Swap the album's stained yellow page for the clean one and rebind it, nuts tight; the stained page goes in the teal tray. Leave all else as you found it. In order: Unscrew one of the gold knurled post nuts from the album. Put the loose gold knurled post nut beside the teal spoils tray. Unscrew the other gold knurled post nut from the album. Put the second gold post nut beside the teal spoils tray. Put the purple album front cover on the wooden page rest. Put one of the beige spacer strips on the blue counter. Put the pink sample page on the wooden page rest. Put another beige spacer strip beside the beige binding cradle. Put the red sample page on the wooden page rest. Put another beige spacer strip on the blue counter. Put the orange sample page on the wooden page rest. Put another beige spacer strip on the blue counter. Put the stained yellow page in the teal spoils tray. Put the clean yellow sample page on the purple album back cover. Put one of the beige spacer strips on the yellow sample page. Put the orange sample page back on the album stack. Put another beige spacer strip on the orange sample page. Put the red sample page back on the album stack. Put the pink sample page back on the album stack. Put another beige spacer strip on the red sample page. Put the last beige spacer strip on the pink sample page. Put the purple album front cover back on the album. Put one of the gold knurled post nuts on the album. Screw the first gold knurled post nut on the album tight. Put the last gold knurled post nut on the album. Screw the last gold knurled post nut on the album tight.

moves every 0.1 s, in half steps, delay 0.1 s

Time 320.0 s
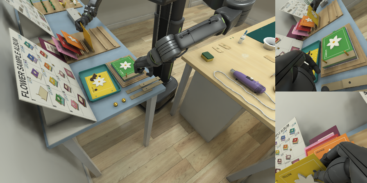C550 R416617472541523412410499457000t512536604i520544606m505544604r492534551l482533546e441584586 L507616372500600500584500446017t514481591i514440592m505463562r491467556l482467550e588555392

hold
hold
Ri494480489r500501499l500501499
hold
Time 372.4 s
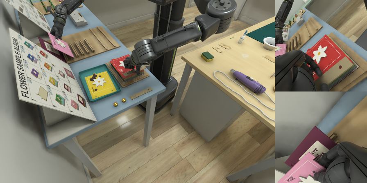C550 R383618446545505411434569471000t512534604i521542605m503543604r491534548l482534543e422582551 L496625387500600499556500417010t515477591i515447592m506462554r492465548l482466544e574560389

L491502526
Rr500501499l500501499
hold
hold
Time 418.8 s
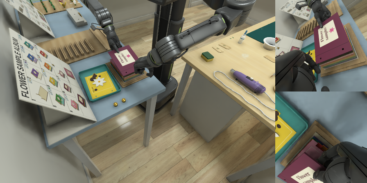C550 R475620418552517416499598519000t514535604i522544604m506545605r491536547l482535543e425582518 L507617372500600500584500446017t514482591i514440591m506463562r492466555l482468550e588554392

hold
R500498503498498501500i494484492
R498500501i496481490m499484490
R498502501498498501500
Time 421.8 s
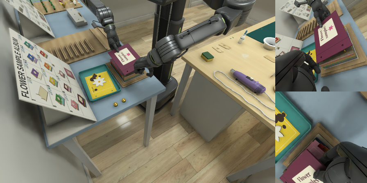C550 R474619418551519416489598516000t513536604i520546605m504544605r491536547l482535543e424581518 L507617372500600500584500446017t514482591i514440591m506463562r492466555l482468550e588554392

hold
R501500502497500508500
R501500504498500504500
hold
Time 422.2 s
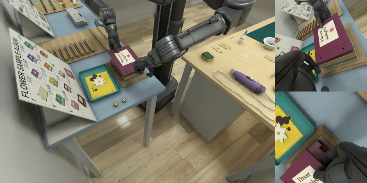C550 R474620417549521415479597513000t513536604i520546605m504544605r491536547l482535543e425582517 L507617372500600500584500446017t514482591i514440591m506463562r492466555l482468550e588554392

hold
R500498503
hold
R498500501502502496500
R500504503502504496500
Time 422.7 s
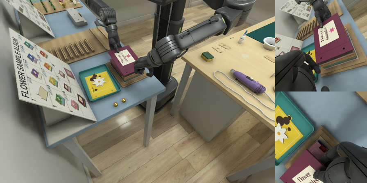C550 R474620418549522415478597512000t513536604i520546605m504544605r491536547l482535543e425582517 L507617372500600500584500446017t514482591i514440591m506463562r492466555l482468550e588554392

R500508503
R500510503
R500512503
R500510503
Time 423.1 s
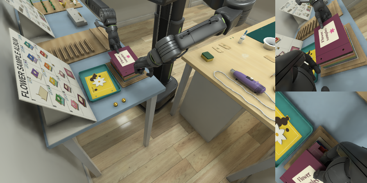C550 R474622417548522415480597514000t513536604i520546605m504544605r491536547l482535543e425583517 L507617372500600500584500446017t514482591i514440591m506463562r492466555l482468550e588554392

hold
hold
hold
hold
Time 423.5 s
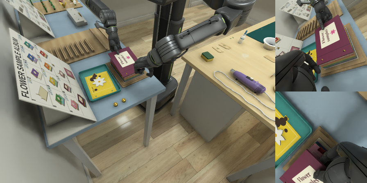C550 R474623417548522415480597514000t513536604i520546605m504544605r491536547l482535543e425583517 L507617372500600500584500446017t514482591i514440591m506463562r492466555l482468550e588554392

hold
R500498503500498500500t502525487i497485493m500490495
Rt500509496i499495498m500496498
R500496503t500499500i501500500m499500500
R500492503t500499500i501501500m500501500
Rt500499500i501502500m500502500
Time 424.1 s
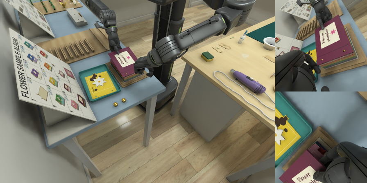C550 R474623418548522415480597514000t513534604i519546605m504545605r491536547l482535543e425583517 L507617372500600500584500446017t514482591i514440591m506463562r492466555l482468550e588554392

R501490502t500499500i500502500m500502500
R501492504501502502500t500494500i501506500m500506500r500499501l500500501
R502494509513506502500t500492500i500507500m500508500l500499503
R505498515524510503500r500498505l500498505
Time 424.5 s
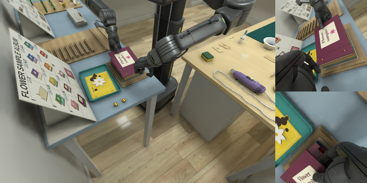C550 R474621418548523415480597514008t513530604i520551605m504550605r491535547l482535543e425582517 L507617372500600500584500446017t514482591i514440591m506463562r492466555l482468550e588554392

R507500520532512504500i500503500m501503500r500499504l500500503
R508502522536514506500l500500502
R507504523538514507500t500499500r500500502l501500501
R505508522538514507500i500499500e506476458
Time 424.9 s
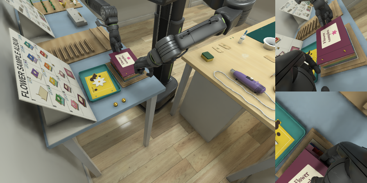C550 R475622420542536417479593529018t513525604i520556605m505555605r492534552l481534547e425580514 L507617372500600500584500446017t514482591i514440591m506463562r492466555l482468550e588554392

R501514520533510508500r500500502l500500501e503468458
R499522517531508508500r500500502l500500501e502462459
R496526514521504506500l500500501
R496528511512502505500r500500502l500500501
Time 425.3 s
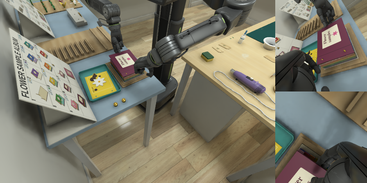C550 R475625423535553423478585548018t513524604i520555605m505555605r492534554l482533548e426576507 L507617372500600500584500446017t514482591i514440591m506463562r492466555l482468550e588554392

R492520515
R488508520501500502500l501500501
R485486526
R484470527496498498500
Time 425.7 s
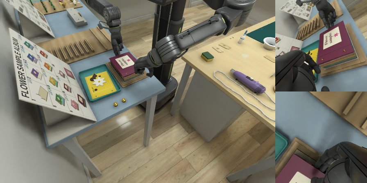C550 R474629425533557425476582552018t513524604i520555605m505555605r492534556l482533549e426575506 L507617372500600500584500446017t514482591i514440591m506463562r492466555l482468550e588554392

R490460519489496493500
R495462510481494490500
R502466499473490486500
R508470491467488483500e492520543
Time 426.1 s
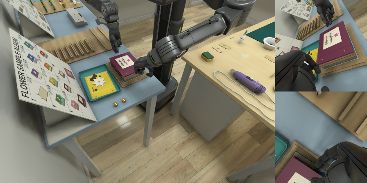C550 R472623428537551423478586547018t513524604i520555605m505555605r492534556l482533550e422573513 L507617372500600500584500446017t514482591i514440591m506463562r492466555l482468550e588554392

R510472487463488481500
R510474487464488483500
R507480489473492486500
hold
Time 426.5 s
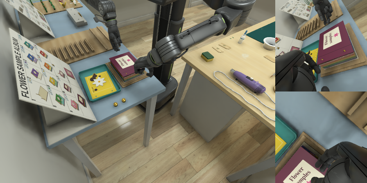C550 R474619426545535418484594531018t513524604i520555605m505555605r492534556l482533550e422576518 L507617372500600500584500446017t514482591i514440591m506463562r492466555l482468550e588554392

hold
hold
hold
R538504520503504503500
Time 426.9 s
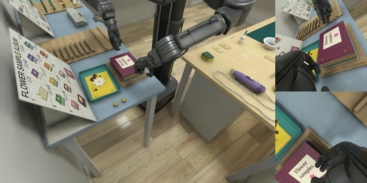C550 R474617425548528417486596524018t513524604i520555605m505555605r492534556l482533550e422577520 L507617372500600500584500446017t514482591i514440591m506463562r492466555l482468550e588554392

R576510537505510503500
R601516545507512505500
R599520542507514505500
R580524532505512503500
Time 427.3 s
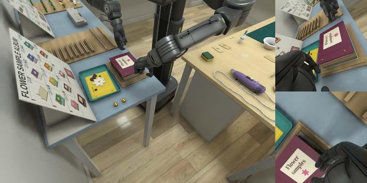C550 R483619429544531416486595527018t513524604i520555605m505555605r492534556l482533550e424581518 L507617372500600500584500446017t514482591i514440591m506463562r492466555l482468550e588554392

R556530523504508502500
R533536514
R515536505501502502500
R503526500
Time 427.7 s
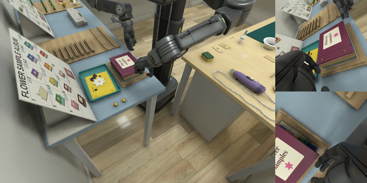C550 R493623433539533414486594530018t513524604i520555605m505555605r492534556l482533550e429588515 L507617372500600500584500446017t514482591i514440591m506463562r492466555l482468550e588554392

R496514498
R493506498
hold
R494500500
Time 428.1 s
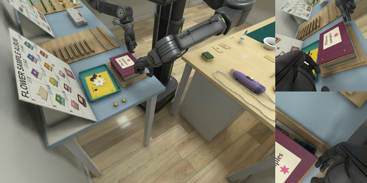C550 R493627432539534414485594531018t513524604i520555605m505555605r492534556l482533550e430589515 L507617372500600500584500446017t514482591i514440591m506463562r492466555l482468550e588554392

R497498500
R497498500
R497498500
hold
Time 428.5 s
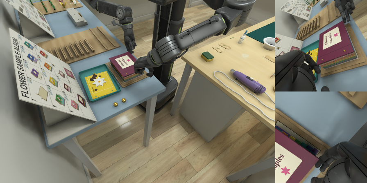C550 R493627432539534414485594531018t513524604i520555605m505555605r492534556l482533550e430589515 L507617372500600500584500446017t514482591i514440591m506463562r492466555l482468550e588554392

hold
hold
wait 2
R498498501
hold
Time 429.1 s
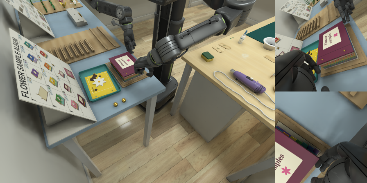C550 R492627431539534414485594531018t513524604i520555605m505555605r492534556l482533550e430589515 L507617372500600500584500446017t514482591i514440591m506463562r492466555l482468550e588554392

hold
R498500501
R498500501
hold
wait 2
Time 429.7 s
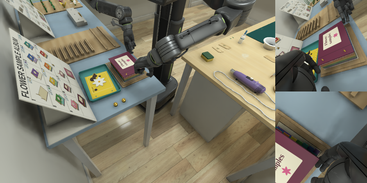C550 R492627431539534414485594531018t513524604i520555605m505555605r492534556l482533550e430589515 L507617372500600500584500446017t514482591i514440591m506463562r492466555l482468550e588554392

R500498503 Lt500502503i500497505m499500504
Lt500509510i501488511m499496519
Lt500520513i501478512m499476537
Lt500523509i505479507m499456536
Lt500518502i505485501m500457521
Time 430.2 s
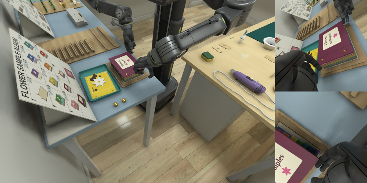C550 R492627431539534414485594531018t513524604i520555605m505555605r492534556l482533550e430589515 L507617372500600500584500446047t514496603i515421604m503451593r492466555l482468550e588554392

Lt499509500i504494500m502469506
Lt499505499i502497499
Li501499500
hold
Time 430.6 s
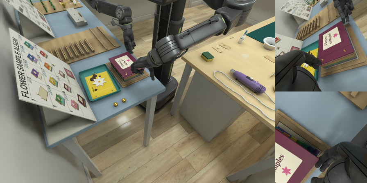C550 R492627431539534414485594531018t513524604i520555605m505555605r492534556l482533550e430589515 L507617372500600500584500446081t513510603i520411604m505412606r492466555l482468550e588554392

hold
hold
R500496503 L498498501500498500500t500498501
R501486504499500498500 L489504493500484500500t500489501i500506501m500505499
R504474505496498498500 L477508483500470500500t500484501i500512501m500511499
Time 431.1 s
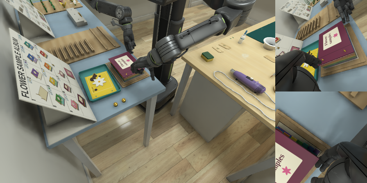C550 R492626431539534414486594531018t513524604i520555605m505555605r492534556l482533550e430589515 L507617371500600500585500447081t513508604i520412605m505412605r492466555l482468550e588554392

R504462499493496495500e489482496 L468512475500460500500t500489501i500513501m500512500
R500454487490494495500 L463514471500456500500i500511500m500513500
R492456470489492493500 L463514471498454501500t500499499i500511500m500512501
R485462452488492495500 L463514471498452501500t500498498i500511500m500512500
